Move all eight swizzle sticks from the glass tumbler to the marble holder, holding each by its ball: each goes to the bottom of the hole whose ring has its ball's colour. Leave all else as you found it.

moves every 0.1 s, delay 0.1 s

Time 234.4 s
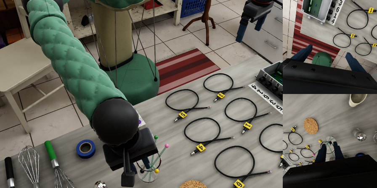C548 R503653321522598504407522470024e427594430 L604636447500600500422500437110e646597567

R503513503
R501505503500501500500
hold
hold
R500502502
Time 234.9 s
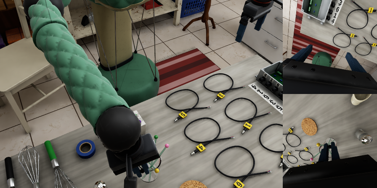C548 R504656321522597503407522471010e427595430 L604635448500600500422500437110e646597567

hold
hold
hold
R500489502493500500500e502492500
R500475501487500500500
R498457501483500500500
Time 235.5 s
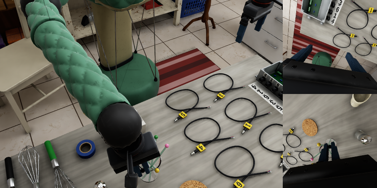C548 R504652321522597494407519469010e421591431 L604636447500600501422500437110e646597567

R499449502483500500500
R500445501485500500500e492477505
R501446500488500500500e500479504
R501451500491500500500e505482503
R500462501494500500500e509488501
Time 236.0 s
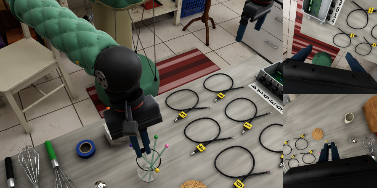C548 R504624320521593470407510465010e410578435 L604636448500600500422500437110e646597567

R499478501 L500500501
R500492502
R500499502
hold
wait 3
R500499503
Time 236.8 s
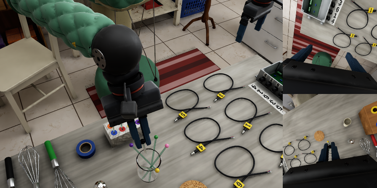C548 R504619320521592468407509465010e410576436 L604635448500600500422500437110e646597567

hold
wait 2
R496491511497500501500
R491482521494500501500
R486475532492500501500
R483475540491501502500e467492511
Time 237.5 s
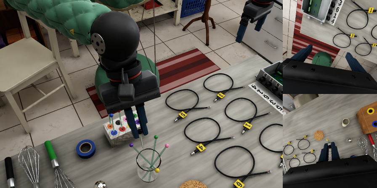C548 R501613328520590461407505464010e399574439 L604636447500600500422500437110e646597567

R481481545491501502500e464494513
R480489547491500502500
R479497548491500502500
R479499548491501502500
R479500549491501502500e467511514
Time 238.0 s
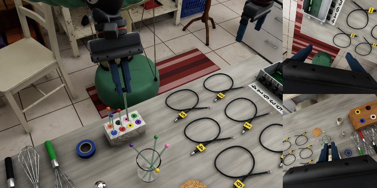C548 R491607352516582445406495465010e374577449 L604636448500600500422500437110e646597567

R480502549492501502500e470511514
R482513544495500502500e476515511
R485527537498500501500e480517509
R491540521e492513503
R497548508
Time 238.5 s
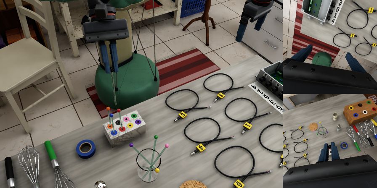C548 R483616372514577438406490467010e360586457 L604635448500600500422500437110e646597567

R500546502
R500534501
R500516502
R500505503
hold
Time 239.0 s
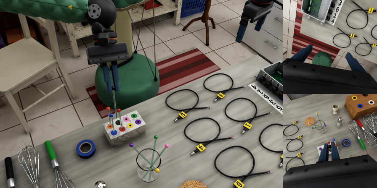C548 R483631372514578439406491467010e359590457 L604635447500600500422500437110e646597567

hold
R500500501
hold
R499500500
R499500500
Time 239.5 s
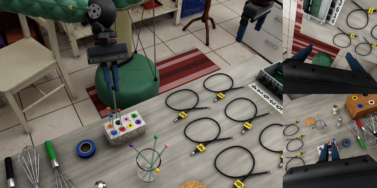C548 R483631372514578439406490467010e359590457 L604636447500600500422500437110e646597567

hold
hold
R503508501501500500500
R504516501
R503516501
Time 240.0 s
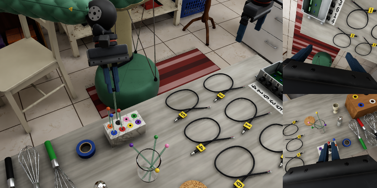C548 R484635372514578440406491467010e360590456 L604635448500600500422500437110e646597567

R501512501
R500509502e507496496
R500508502
R500504502
hold
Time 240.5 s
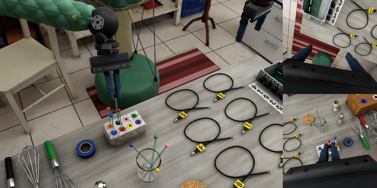C548 R484640372514578439406491467010e360590456 L604635448500600500422500437110e646597567

hold
R500512501
R500523501
R500525501
R500518502
